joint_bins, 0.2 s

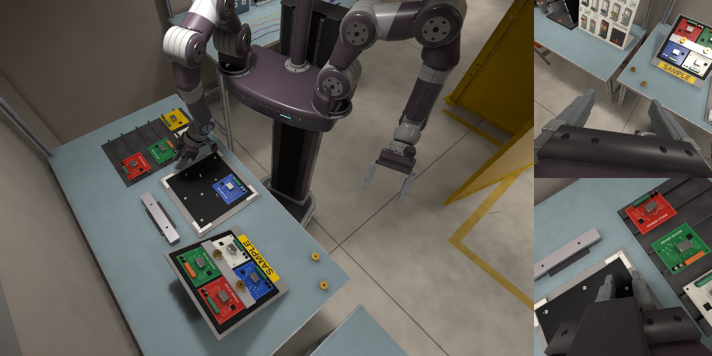R joints -4 28 69 92 39 -42 10, 376 -259 947, 43 -40 -81, -68 -74 0, 32. L joints 92 9 50 115 89 47 3, 213 445 1101, 73 7 -68, 6 -100 -4, 94. Torso joints 890. Base. Camera 787 373 1835, -49 -28 -83, -52 86 1

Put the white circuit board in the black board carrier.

132 132 123 132 170 134 143 87 128 128 128 128 128 128 128 255 128 128 128 128
